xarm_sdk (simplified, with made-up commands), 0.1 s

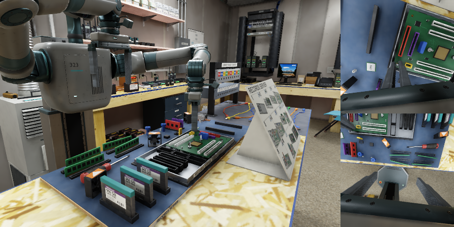R 361 -29 255, 0 0 -100, 0 -100 0, 128. L 539 254 43, 0 0 -100, 47 -88 0, 11. Camera 993 -475 325, -61 75 -24, 78 63 0
right.set_servo_cartesian([361.0, -28.7, 255.1, 179.9, 0.1, 0.0])
right.set_gripper_position(850)
left.set_servo_cartesian([539.3, 254.2, 43.3, 179.9, -0.2, 28.1])
left.set_gripper_position(73)

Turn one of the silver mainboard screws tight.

right.set_servo_cartesian([360.9, -28.7, 254.9, 179.9, 0.1, 0.0])
left.set_servo_cartesian([539.2, 254.3, 43.1, 179.9, -0.2, 63.6])
